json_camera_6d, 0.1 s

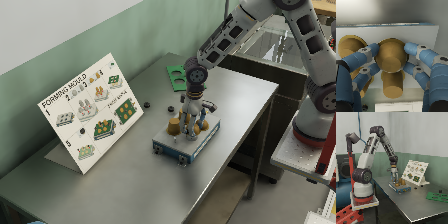R 94 61 1396, -1 80 60, -53 51 -68, 37, tips 18 -26 146, 18 28 146, -18 27 147, -18 -28 147. Base. Camera 981, 0 -80 -60
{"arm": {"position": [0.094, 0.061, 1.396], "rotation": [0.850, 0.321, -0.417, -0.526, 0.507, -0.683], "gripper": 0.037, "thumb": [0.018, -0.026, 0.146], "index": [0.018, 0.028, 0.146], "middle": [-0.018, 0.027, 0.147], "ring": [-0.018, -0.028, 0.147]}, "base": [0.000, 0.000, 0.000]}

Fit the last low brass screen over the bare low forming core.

{"arm": {"position": [0.094, 0.063, 1.397], "rotation": [0.850, 0.330, -0.410, -0.526, 0.505, -0.684], "gripper": 0.023, "thumb": [0.018, -0.018, 0.145], "index": [0.018, 0.014, 0.143], "middle": [-0.018, 0.013, 0.143], "ring": [-0.018, -0.014, 0.143]}, "base": [0.000, 0.000, 0.000]}
